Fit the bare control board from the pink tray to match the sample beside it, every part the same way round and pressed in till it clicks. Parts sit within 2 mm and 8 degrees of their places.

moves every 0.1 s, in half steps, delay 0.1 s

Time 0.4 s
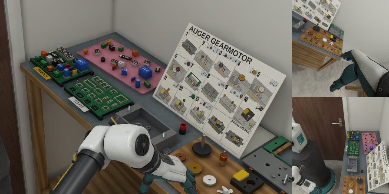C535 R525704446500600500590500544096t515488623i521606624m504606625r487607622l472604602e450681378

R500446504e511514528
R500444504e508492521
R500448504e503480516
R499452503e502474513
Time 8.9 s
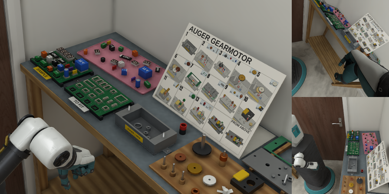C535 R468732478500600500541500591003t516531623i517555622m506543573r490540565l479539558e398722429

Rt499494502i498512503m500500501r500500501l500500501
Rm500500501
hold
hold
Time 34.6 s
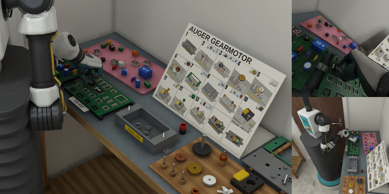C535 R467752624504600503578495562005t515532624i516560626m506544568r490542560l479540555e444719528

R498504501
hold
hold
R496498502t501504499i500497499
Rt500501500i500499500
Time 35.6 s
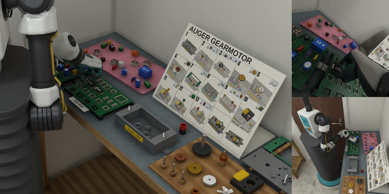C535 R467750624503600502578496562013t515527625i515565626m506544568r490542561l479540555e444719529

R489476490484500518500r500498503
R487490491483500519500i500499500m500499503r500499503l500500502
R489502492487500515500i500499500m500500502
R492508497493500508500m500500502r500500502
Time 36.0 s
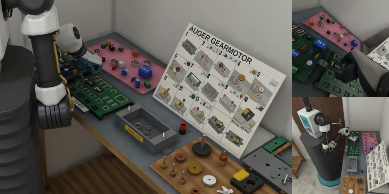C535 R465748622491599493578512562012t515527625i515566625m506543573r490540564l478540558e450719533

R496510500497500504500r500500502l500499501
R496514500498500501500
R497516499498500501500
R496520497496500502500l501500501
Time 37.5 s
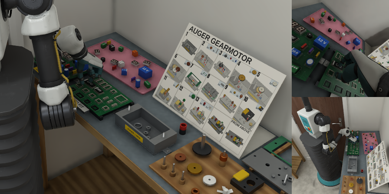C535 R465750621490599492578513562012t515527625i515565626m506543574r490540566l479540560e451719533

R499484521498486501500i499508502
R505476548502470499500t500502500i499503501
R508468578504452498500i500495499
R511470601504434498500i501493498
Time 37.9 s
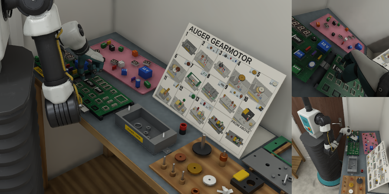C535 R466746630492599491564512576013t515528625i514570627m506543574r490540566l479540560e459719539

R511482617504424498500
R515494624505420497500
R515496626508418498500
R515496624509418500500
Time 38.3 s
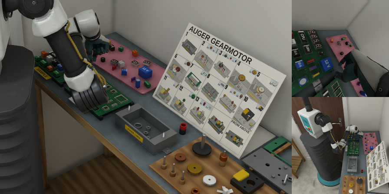C535 R469744654499600491515509598010t515529625i516565626m506543574r490540566l479540560e475714557

R515496624507418501500
R516498621507420501500
R515498615508426503500
R513498607508432503500
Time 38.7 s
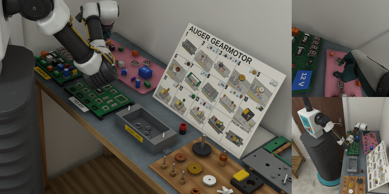C535 R473744678502600495461505592010t515529625i516565626m506543574r490540566l479540560e478708581

R512496590506442504500
R508498574505450502500
R508500563505456502500
R504512551504464503500
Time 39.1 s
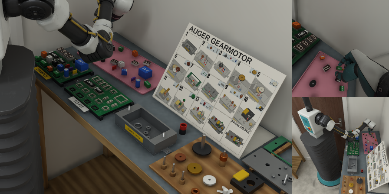C535 R475745695501600499430501572010t515529625i516565626m506543574r490540566l479540560e471698604

R504520536503474501500
R499524516502486499500
R498518501
hold
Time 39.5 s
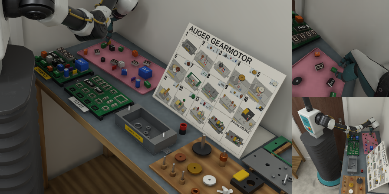C535 R475749701500600500422500562010t515529625i516565626m506543574r490540566l479540560e467690614

hold
hold
hold
hold
hold
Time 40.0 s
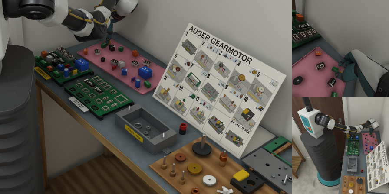C535 R475750700500600500422500563010t515529625i516565626m506543574r490540566l479540560e467690614

hold
R497494495
hold
hold
hold
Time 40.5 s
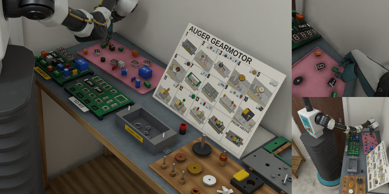C535 R475750700500600500422500563010t515529625i516565626m506543574r490540566l479540560e467691614

R497506493
R496514491
R496520491
R497516495t500505500i500495500
R498510496
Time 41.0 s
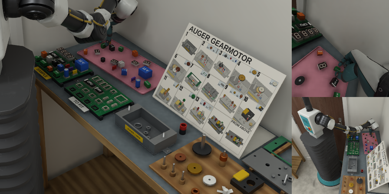C535 R475753699500600500422500563010t515529625i516564626m506543574r490540566l479540560e467692613

R498504496t500505500i500494500
Rt499505500i500496500
R498498496t500504499i501496499r500500499
Ri501496498m500500498r500500498l500500498
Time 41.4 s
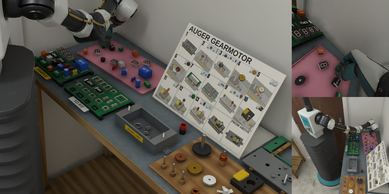C535 R475754699500600500422500563003t515533625i515560626m506543574r490540566l479540560e467691614

Rm500500497r500500497
Rl500500497
Rm500500497r500501498
hold
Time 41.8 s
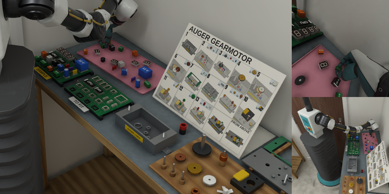C535 R475755699500600500422500563003t515534625i516560625m506543570r490540563l479540556e466691614

hold
R496486497
R496474495
R497452488500496500500
R494434474500492500500
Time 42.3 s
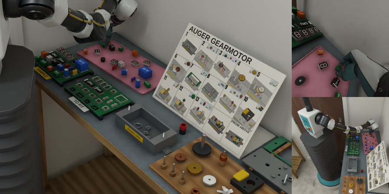C535 R475752699500600500422500563003t515533625i516560625m506543570r490541563l479540556e468693612

R489426450500482500500
R483430428500474500500
R483448417498468501500
R484468419498470501500
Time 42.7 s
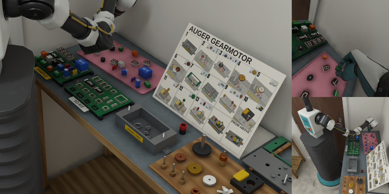C535 R473738688501600500414501551003t515533625i516560625m506543570r490541563l479540556e477697600

R487490440498476501500
R490502460498484501500
R493506481
R497502493
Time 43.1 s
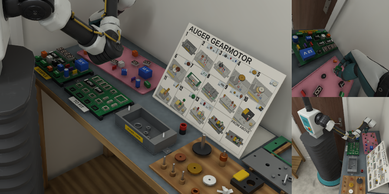C535 R471737677501600499407501538003t515533625i516560625m506543570r490541563l479540556e481699594

hold
hold
hold
B498499501
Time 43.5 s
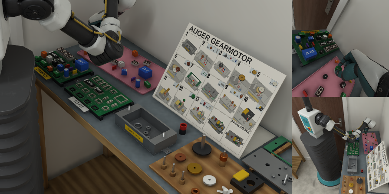C535 R471737677501600499407501538003t515533625i516560625m506543570r490541563l479540556e481699594

B494498505
B487495511
B480492517
B473489521
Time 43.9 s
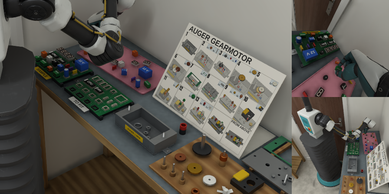C535 R469738675501600499406501535003t515533625i516560625m506543570r490541563l479540556e483699591

B467487526
B461484531
B457481536
B454480538
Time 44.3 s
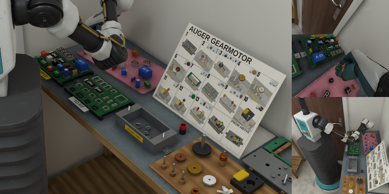C535 R467737666501600499404501527003t515533625i516560625m506543570r490541563l479540556e487699585

Rt501504499r500500499 B450479542
B447478544
B446477545
B446476544
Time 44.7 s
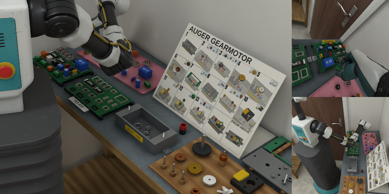C535 R463737655501600499401501515003t516533625i516560625m506543570r490540562l479540556e493699576

B446477544
B448478542
B451479541
B454480538
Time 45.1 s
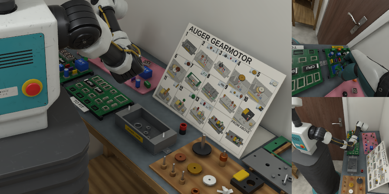C535 R461737643501600499400501503003t516533625i516560625m506543570r490540562l479540556e500699569

B458482534
B463485530
B469487526
B475490521
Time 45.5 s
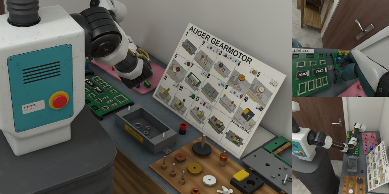C535 R461737634501600500400501494003t516533625i516560625m506543570r490540562l479540556e506699563

B481492515
B489496509
hold
hold
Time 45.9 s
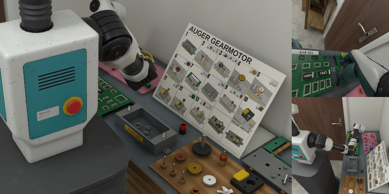C535 R461737630501600500400501491003t516533625i516560625m506543570r490540562l479540556e508699562

hold
hold
hold
hold
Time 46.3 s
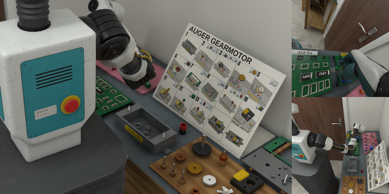C535 R461738631501600499400501491003t516533625i516560625m506543570r490540562l479540556e508699562

hold
hold
hold
R503490483500494500500
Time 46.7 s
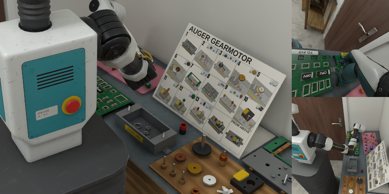C535 R461737631501600499400501491003t516533625i516560625m506543570r490540562l479540556e508699562

R510486464500486500500
R521488432500474500500
R528492405500464500500
R534498382500454500500
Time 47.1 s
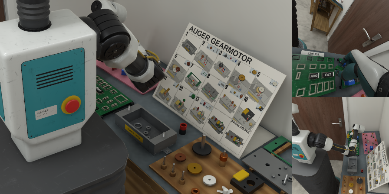C535 R465736619501600500403501475003t516533625i516560625m506543570r490540562l479540556e519698557

R536504372500450500500
R536518375499450498500
R531530388497454499500
R522544416498466501500
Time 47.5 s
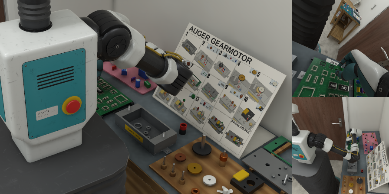C535 R472739595502600501417502444003t516533625i516560625m506543570r490540562l479540556e536693548

R514550447498478501500
R506542475
R500528491
hold
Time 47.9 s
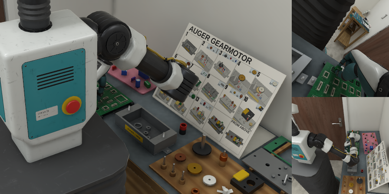C535 R474748588501600501423501437003t516533625i516560625m506543570r490540562l479540556e537696543

R497502499
hold
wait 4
R496498502
R497500504
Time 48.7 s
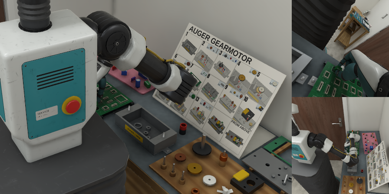C535 R474749588501600500423501437003t516533625i516560625m506543570r490540562l479540556e536696543

hold
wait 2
R500500496502498499500
R501502493503496501500
R501506493
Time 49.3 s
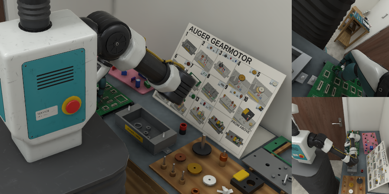C535 R474749588501600501423502436003t516533625i516560625m506543570r490540562l479540556e536697542

R500506496
R499508498
R498506501
hold
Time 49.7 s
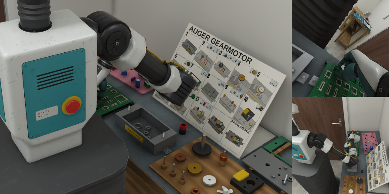C535 R475751588501600501424501435003t516533625i516560625m506543570r490540562l479540556e535698541

R497500499
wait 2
R497498499t500502499i500499500
Rt500501500i500501500
R497496499t500498500i500502500
R497492499t500496500i500504500
R497484499t500496500
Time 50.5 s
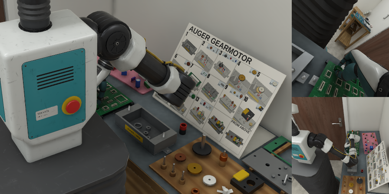C535 R474751588501600501424501435005t516532625i516561625m506543570r490540562l479540556e536697541

R500474500m500500501r500500501l500500501
R505470506i499501500m500500502r500500502l500500502
R510472513498500501500
R512486516t499500500m500500502r500500502l500500502
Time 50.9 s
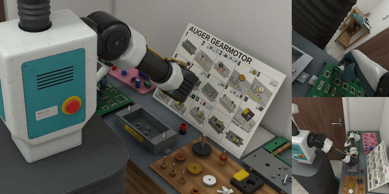C535 R475747589501600501424501435010t516529625i516564625m506543571r490540563l478540557e539693544

R511502515m500500502r500500502
R506510508498500501500m500500502
R501510502m500500502l501500501
R499510498
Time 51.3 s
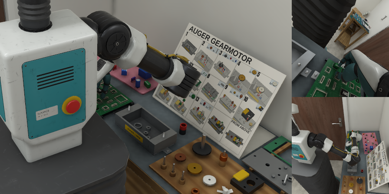C535 R477747591500600500424500435010t515529625i515565625m506543573r490540566l478539559e538693545

R499514498
R502516499i500501500
R503522501
R504526503i499503501
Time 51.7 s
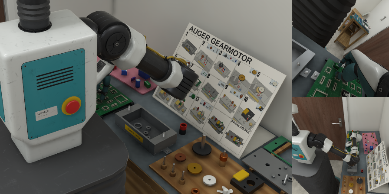C535 R477748591499600500424499435009t515529625i515563624m506543574r490540566l479539559e537694545

R506528504i499504502
R506528504
Ri499506503
Ri499507503
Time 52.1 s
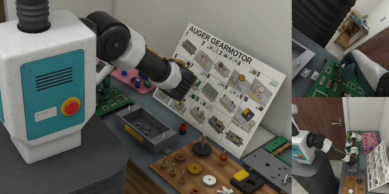C535 R477749591498600499424498435009t515529625i516562624m506543574r490540566l479539559e536695545

Ri499508503
R506528504502502495500
R505528502i498509503
Ri498509503
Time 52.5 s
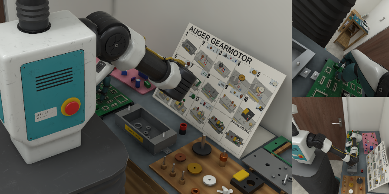C535 R477749591498600498424498435009t515529625i516562624m506543574r490540566l479539559e536695545

R504518500
R503502501i498510503
R501490506503506496500
R501482517503514496500i499508502
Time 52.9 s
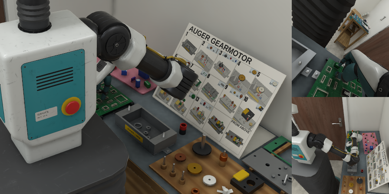C535 R478748592499600499423499436012t515529625i514569627m506543574r490540566l479539559e538693545

R506478537504528498500i499502500
R513478565502544499500i501495499
R520482588500560500500i501493498
R526490605500570500500
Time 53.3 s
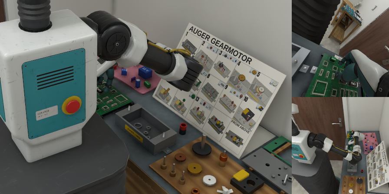C535 R480744604500600500408500460012t515529625i515567627m506543574r490540566l479539559e541687549

R528496611502574499500i500497499
R527498613502576499500
R526498611502576499500
R526498610502576499500
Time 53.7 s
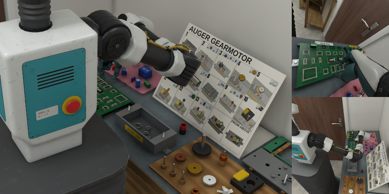C535 R486744627500600499401500512010t515529625i515565626m506543574r490540566l479539560e537687553

R526498611502576499500
R526496611502576499500
R525498608502572499500
R523498600502568499500
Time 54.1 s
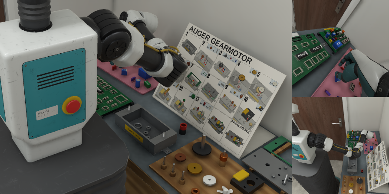C535 R492744649499600499420500560010t515529625i515565626m506543574r490540566l479539560e526692559

R518502580501556497500
R511508555501540497500
R505514529501522497500
R502516510504510498500
